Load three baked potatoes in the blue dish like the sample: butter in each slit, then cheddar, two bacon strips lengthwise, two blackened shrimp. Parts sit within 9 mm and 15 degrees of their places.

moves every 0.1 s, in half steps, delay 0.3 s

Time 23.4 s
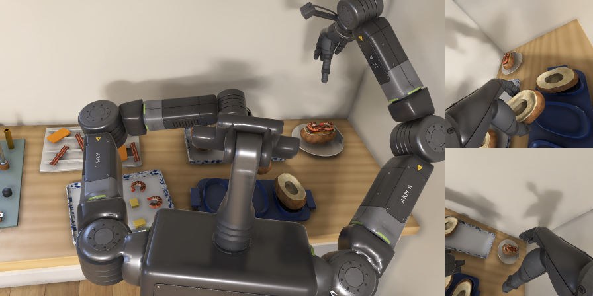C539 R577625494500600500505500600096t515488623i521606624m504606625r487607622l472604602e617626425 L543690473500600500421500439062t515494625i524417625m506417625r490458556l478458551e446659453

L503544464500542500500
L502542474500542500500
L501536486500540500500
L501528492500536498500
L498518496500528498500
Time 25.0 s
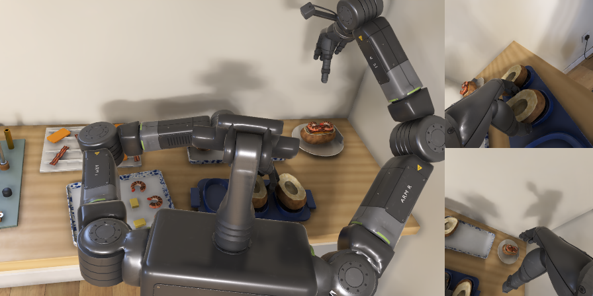C539 R577625494500600500505500600096t515488623i521606624m504606625r487607622l472604602e617626425 L545706462501600500400501492062t516494625i524417625m506417625r490457556l478458551e444672453

Lt500502500i500498500m500498500
Lt500504500i500494500m500494500r500501501l500501501
Lt500505500i500493500m500493500r500500503l500500503
Lr500502506l501502505
Lt499499500r500501503l500501503
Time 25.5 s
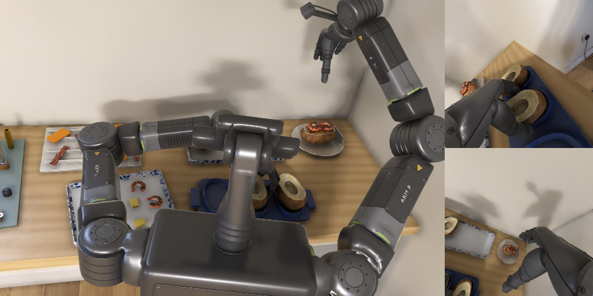C539 R577625494500600500505500600096t515488623i521606624m504606625r487607622l472604602e617626425 L545706462501600500400501492069t516498625i524414625m506414625r490457556l478458551e444672453

L498494498t499497500r500503504l501502503
L498482498r500502503l501501503
L500464498r500501503
L504442498t500499500r500500502e510464503
L514426499500498500500t500502500i500497500m500497500l500500501
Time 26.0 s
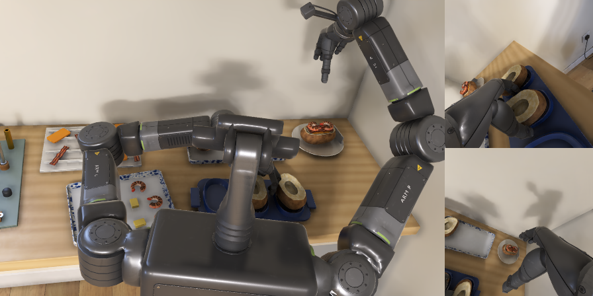C539 R577625494500600500505500600096t515488623i521606624m504606625r487607622l472604602e617626425 L545706462501600500400501492077t515500625i524408625m506408625r490460563l478461557e444672453

L546424502500494500500r500499501l500500501
L580436502500486500500r500499501
L604458504500480500500t500501500
L604480504500474500500
L586500503500474500500e580476498
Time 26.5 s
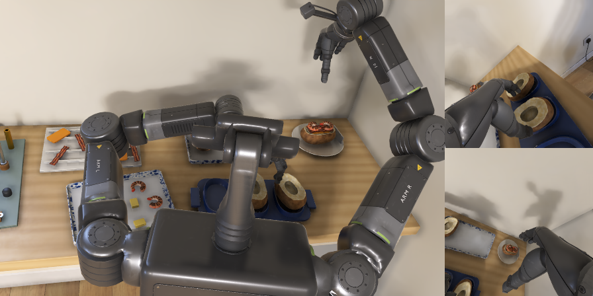C539 R577625494500600500505500600096t515488623i521606624m504606625r487607622l472604602e617626425 L550692462501600499401501489081t515501625i524405625m506405625r490460565l479461559e453662455

L560510501502478500500e556484496
L530512500502486498500e530494498
L512508499502492498500
hold
hold
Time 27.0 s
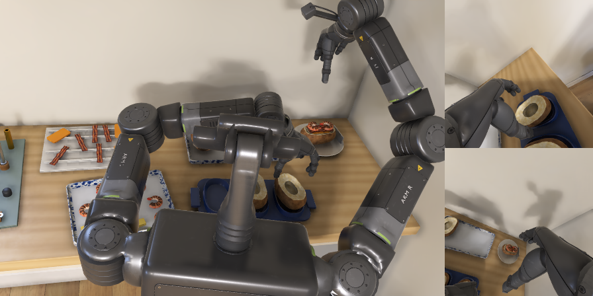C539 R577626494500600500505500600096t515488623i521606624m504606625r487607622l472604602e617626425 L570690463500600499404499472082t515502625i524405625m506405625r490460566l479461559e470657455

hold
L494526498500490500500t500502500i500498500m500498500
L490554499500482500500
L488570499500484500500
L494562498500492500500
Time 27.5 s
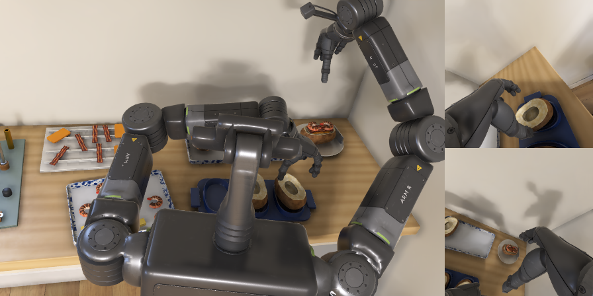C539 R577625494500600500505500600096t515488623i521606624m504606625r487607622l472604602e617626425 L572690463500600500405500469082t515502625i524405625m506405625r490460566l479461559e471657455

L496548498
L498534498
L498518498
hold
hold
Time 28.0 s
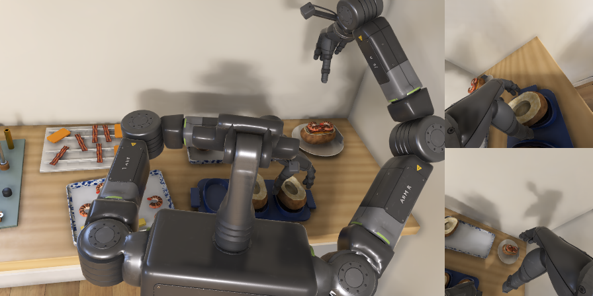C539 R577625494500600500505500600096t515488623i521606624m504606625r487607622l472604602e617626425 L570705463500600500408500461086t515504625i524403625m506403625r490460566l479461559e469664456

Lt500498500i500504500m500503500
Lt500496500i500506500m500505500
Lt500496500i500506500m500505500
Lt500496500i500506500m500505500
Lt500496500i500506500m500505500
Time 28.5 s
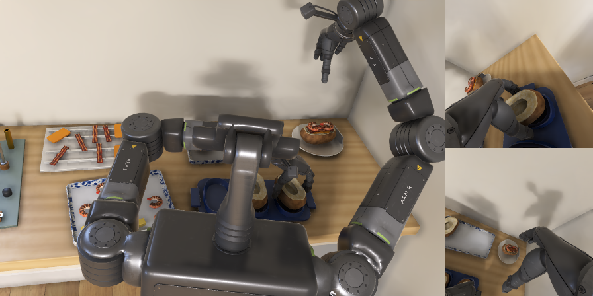C539 R577625494500600500505500600096t515488623i521606624m504606625r487607622l472604602e617626425 L570706463500600500408500461081t515502625i524407625m506406625r490460566l479461559e469665456

Lt500496500i500506500m500505500
Lt500496500i500506500m500505500
Lt500501500i500501500m500505500
Lt500498500i499501500m500501500
Lt500493500i499503500m500502499r500500499l500500499
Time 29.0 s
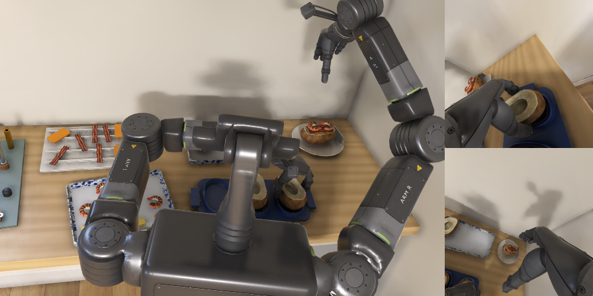C539 R577625494500600500505500600096t515488623i521606624m504606625r487607622l472604602e617626425 L570706463500600500408500461068t515496625i524414625m506412625r490460566l479461559e469665456

Lt501488500i499505500m500503499r500500497l501500497
Lt501488500i500506500m500505499
L498494498t500488500i500508500m500506500r500500497l501499497
L498482498m500507500r500500497
L498468498l500500498e502478498
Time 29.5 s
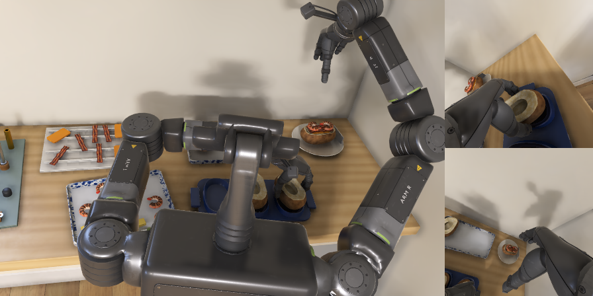C539 R577625494500600500505500600096t515488623i521606624m504606625r487607622l472604602e617626425 L570707463500600500408500461065t515494625i524415625m506414625r490460563l479461557e469665456

L498446498r500500497l500500498
L498430498
L498426498t501488500r500499497l500499498
L498434498
L498458498
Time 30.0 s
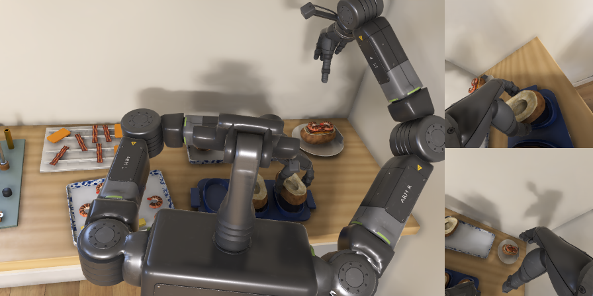C539 R577625494500600500505500600096t515488623i521606624m504606625r487607622l472604602e617626425 L570700463500600500408500461062t515494625i524417625m506416625r490460560l479460554e469661455

Lr500499499l500499499
L498494498
hold
Lr499499499l500499499
L498506498500506500500
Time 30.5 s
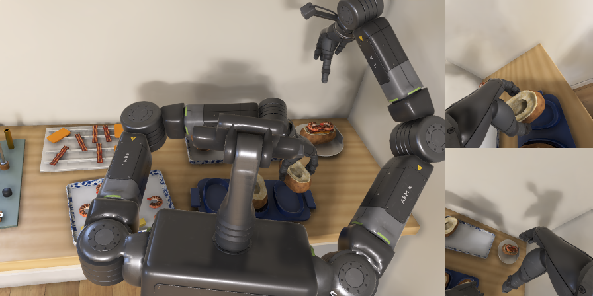C539 R577625494500600500505500600096t515488623i521606624m504606625r487607622l472604602e617626425 L570690463500600500408500461062t515493625i524417625m506416626r490458557l478459552e470656455

L498524498500514500500
L496546500500524500500
L496562500502532500500e492548505
L496562500502536498500e494548504
L498548498500534498500
L498530498500526498500
